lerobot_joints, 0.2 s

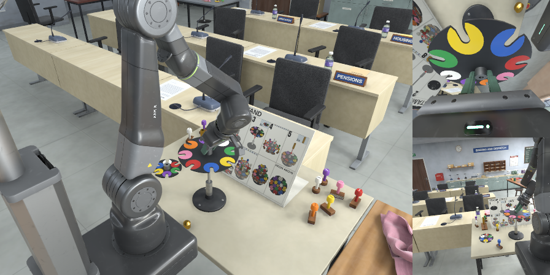R joints 5 20 109 40 58 65, 384 42 238, 4 54 -84, -100 8 0, 27. Torso joints 524. Base. Camera -223 -562 850, 59 59 -55, 70 -71 -2
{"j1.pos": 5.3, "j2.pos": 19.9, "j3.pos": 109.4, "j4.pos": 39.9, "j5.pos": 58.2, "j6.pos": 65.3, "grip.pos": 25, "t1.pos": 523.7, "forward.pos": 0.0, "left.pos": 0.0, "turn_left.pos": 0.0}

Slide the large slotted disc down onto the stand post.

{"j1.pos": 5.5, "j2.pos": 20.5, "j3.pos": 109.8, "j4.pos": 40.3, "j5.pos": 57.6, "j6.pos": 64.5, "grip.pos": 0, "t1.pos": 523.8, "forward.pos": 0.1, "left.pos": -0.1, "turn_left.pos": 0.0}
